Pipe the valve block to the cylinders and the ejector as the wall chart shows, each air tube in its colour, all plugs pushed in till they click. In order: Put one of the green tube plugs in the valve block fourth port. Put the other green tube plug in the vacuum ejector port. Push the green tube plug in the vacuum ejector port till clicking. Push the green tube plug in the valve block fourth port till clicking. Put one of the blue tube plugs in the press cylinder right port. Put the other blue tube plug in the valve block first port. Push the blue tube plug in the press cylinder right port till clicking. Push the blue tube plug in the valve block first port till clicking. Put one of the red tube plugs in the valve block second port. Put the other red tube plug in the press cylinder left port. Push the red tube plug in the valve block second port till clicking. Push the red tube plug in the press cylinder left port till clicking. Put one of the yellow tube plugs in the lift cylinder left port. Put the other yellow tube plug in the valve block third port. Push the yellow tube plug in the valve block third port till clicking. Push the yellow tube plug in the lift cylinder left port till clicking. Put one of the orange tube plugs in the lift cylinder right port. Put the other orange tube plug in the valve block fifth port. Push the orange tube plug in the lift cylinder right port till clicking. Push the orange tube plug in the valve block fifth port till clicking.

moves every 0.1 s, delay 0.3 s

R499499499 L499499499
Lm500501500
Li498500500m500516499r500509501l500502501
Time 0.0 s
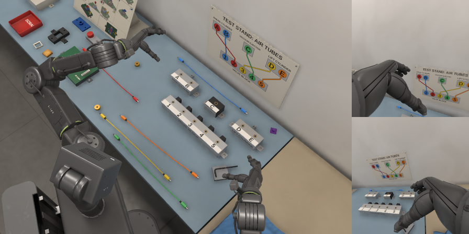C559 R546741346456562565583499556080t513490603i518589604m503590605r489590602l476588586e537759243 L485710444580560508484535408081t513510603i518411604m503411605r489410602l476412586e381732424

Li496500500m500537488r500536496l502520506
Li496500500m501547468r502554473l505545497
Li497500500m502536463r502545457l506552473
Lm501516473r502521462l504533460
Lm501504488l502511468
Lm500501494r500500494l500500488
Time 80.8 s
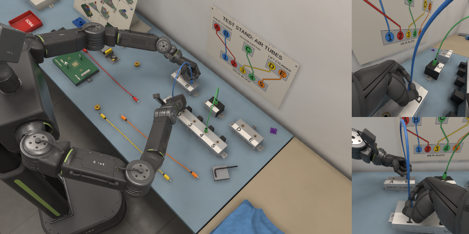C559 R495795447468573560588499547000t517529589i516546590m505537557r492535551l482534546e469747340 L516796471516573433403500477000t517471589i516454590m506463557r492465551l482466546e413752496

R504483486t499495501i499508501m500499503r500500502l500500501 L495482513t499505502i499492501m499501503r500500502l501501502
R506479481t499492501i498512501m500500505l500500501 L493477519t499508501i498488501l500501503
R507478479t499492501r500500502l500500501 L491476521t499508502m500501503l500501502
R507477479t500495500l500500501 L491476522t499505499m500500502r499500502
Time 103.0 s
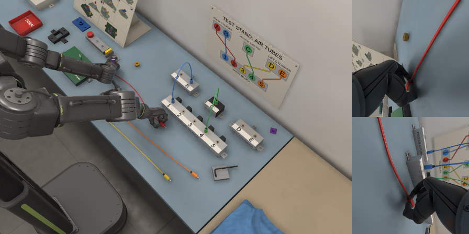C559 R484808422538583459574500567003t514528590i515549591m506538554r491536548l482535544e457709382 L419811495452583529448500415002t514472589i515450590m505463560r491466554l482467548e369727451

Lm500500497r500500498l500500498
hold
Lm500500498r500499498l500499498
R500493500501500501500 L498495499499500498500
R500481500504500504500 L499483499497500495500t502493498m500499498r500499498
R500469501507500507500 L500469500495500491500
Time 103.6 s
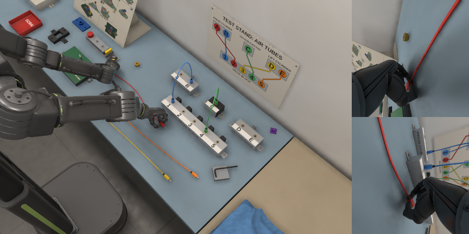C559 R484808422538583459574500567003t514528590i515549591m506538554r491536548l482535544e457709382 L419811495452583529448500415002t514471589i515450590m505463555r492467550l482467545e369727451

R500461501510500509500t500504498 L500459500493500489500t500495498i500504499r500499498l500499499
R500458501511500510500t500505498i501496498 L500454500492500488500t500494497i501505498
R501457501511500510500t500506498i501495498m500500499l500500499 L501452501492501487500t500493497i501506498r500499499e463500521
R502454503512500511500t500507497i501494497r500500499 L503449501491501485500t500493496i501507497r500499499e466497521
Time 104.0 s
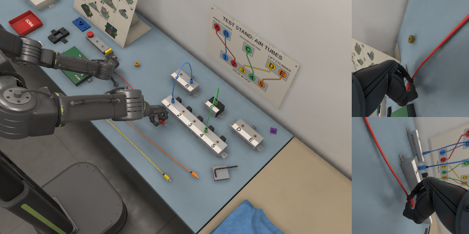C559 R484802423534587463574500568003t514528590i515549591m506538554r491536548l482535544e462704380 L420805495458587526448500414002t515471590i515450591m505462553r492465548l482466544e362729453

R502449504514500513500t500507497i501493497 L504444501490500483500
R502445505515500514500t500508496m500500499r500501499 L506440501488500481500t501492496i501508497
R502443506517500515500t501508496 L506438501487500480500
R502444506517500516500t501509496i502492496 L508439501487501479500
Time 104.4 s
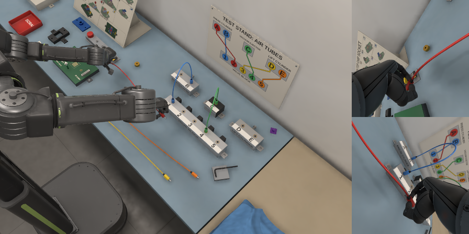C559 R484789424523594475574500568002t514528590i515549591m506538554r491536548l481535543e473692372 L421790495472594517448500415002t515471590i515450591m505462553r492464547l482465543e349730460

R502446507517501516500 L510441502487502479500
R501448508517501516500 L512445502487502480500e487491514
R501451509518501515500 L514448502487503480500e491491514
R500453509518501515500 L515451503487503480500
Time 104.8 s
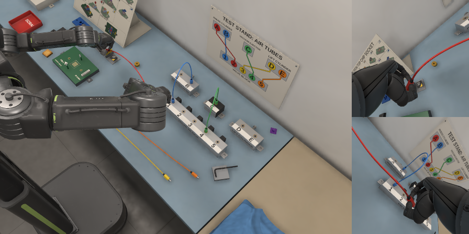C559 R484771426507599493574500568002t514528590i516549591m506538553r492536547l481535543e481680359 L424771495494600503448500415002t515471590i515451591m505462553r492464547l482465543e339728465

R500455510518501515500 L517453502487504480500
R499457511517501515500 L518456502487504480500
R499460511517502515500 L519459502486505480500
R498463512518502515500t502507497i500493497 L521462503486506481500
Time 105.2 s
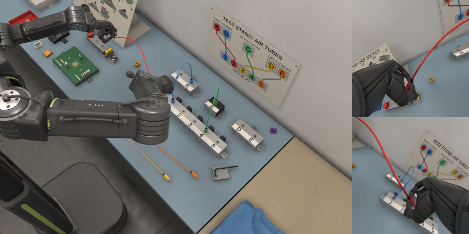C559 R484755430490599512575500567002t513529590i517549591m506538553r492536547l481535543e483672348 L430755496516598489445499416002t515471590i515451591m505462553r492464547l482465543e336726469

R498465513518503515500t501504498i499496498 L522464504486507481500
R497468514518503515500 L524467504485508482500
R497470514518503515500m500500501r500499501 L525470503485508482500
R497473515518503514500l501500501 L526473503485509483500
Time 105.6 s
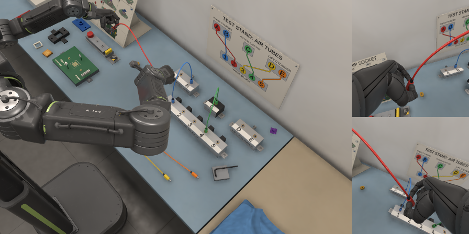C559 R484742435474591531576500565002t514528590i516549591m506538553r492536547l481535543e483668339 L437741496535589473440499420002t515471590i515451591m505462553r492464547l482465543e336724471

R497475516518503514500t501505498 L526476502485509483500
R498477518518504514500t501506498i501495498 L527478502485509483500
R498480520519504514500t501505498i501496498 L527480502484509484500
R499481522519504513500 L530481504484510485500
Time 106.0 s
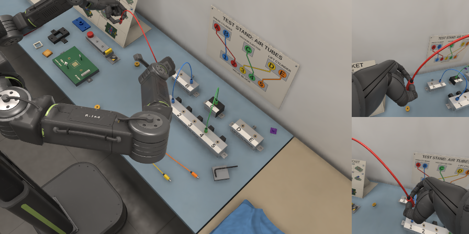C559 R483732440461578549578500562003t514528590i515549591m506538554r492536548l482535544e482669335 L446732497548575455432499426002t515471590i515451591m505462553r492464547l482465543e341722474

R501482524519505513500t501506498i501495498e493537504 L536482507485512486500
R505483526516506511500t501507497i501494497r500501499l500500499e493537509 L539483511488513489500
R511485528512507508500m500500499e493534515 L539484515492513493500
R512489523508506505500t501508496i501493496e495525516 L531488513496511496500
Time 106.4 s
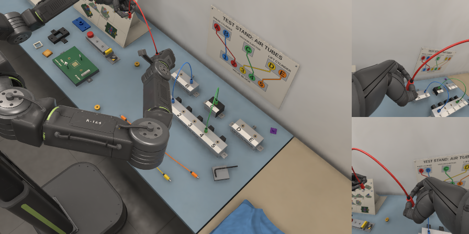C559 R482725448453559565581500559003t514528591i516549591m506538554r492535548l482535544e481675334 L456725497553557437424499435002t515471590i515451591m505462553r492464547l482465543e349720475

R508493515t501509496i501492496e496517512 L519492508498507498500
Re498508506
R499497501t501506497i501495497l500501500
Rt501504498i501497498
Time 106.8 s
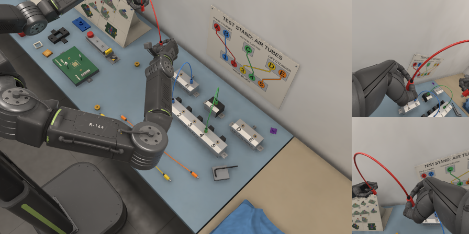C559 R485720457452546575584500554002t514528590i515549591m506538553r492536547l482535543e480685337 L468720502548546425416500446002t515471590i515451591m505462553r492464547l482465543e366711477

Rm500500501l500500501
Rr500499501 B500500499
Rt500504498i500496499 B502503492
B506509477
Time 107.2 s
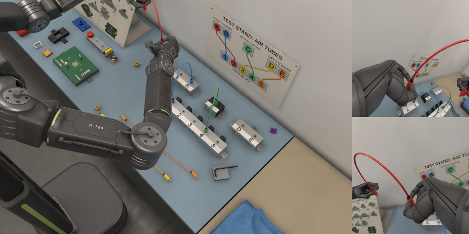C559 R486719457453545576585500553002t515528591i516549591m506538553r492536547l481535543e479687338 L469719502547545424415500448002t515471590i515451591m505462553r492464547l482465543e370708478

B510515460
B513520446
B515523438
B516524435
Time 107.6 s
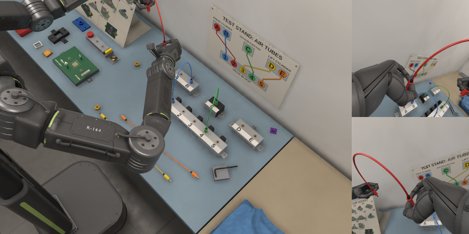C559 R489719454457545578587500549003t515528591i515549591m506538554r492535548l481535544e477687337 L475719499543546422412500452002t515471590i515451591m505462553r492464547l482465543e373708480

B516523438
B514519446
B510514459
B506509476
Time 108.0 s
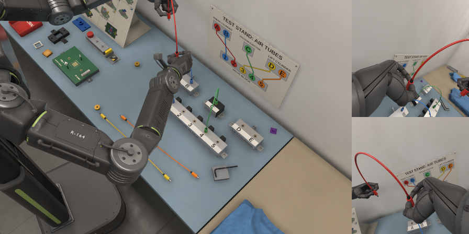C559 R501719441472545585595500531003t515528591i515549591m506538554r492535548l481535544e468687328 L495720488528545415405500469002t515471590i515451591m505462553r492464547l482465543e390708487

hold
hold
hold
hold
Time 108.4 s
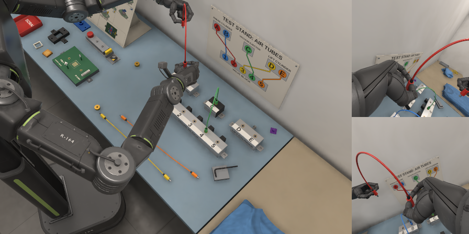C559 R506719432481545587598500521003t515528591i515549591m506538554r492535548l481535544e460687322 L506720479518545413402500479002t515471590i515451591m505462553r492464547l482465543e403708490

hold
hold
hold
hold
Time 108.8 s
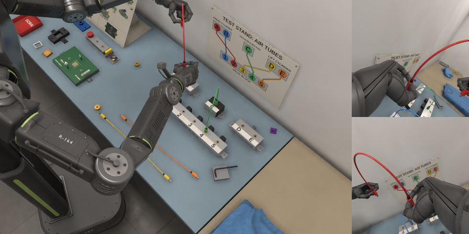C559 R506719432481545587598500521003t515528591i515549591m506538554r492535548l481535544e460687322 L505719479519545413402500479002t515471590i515451591m505462553r492464547l482465543e403708490

hold
hold
R499503500e501503502 L499502500e503501499
R499508500e501508502 L499507500e503506499
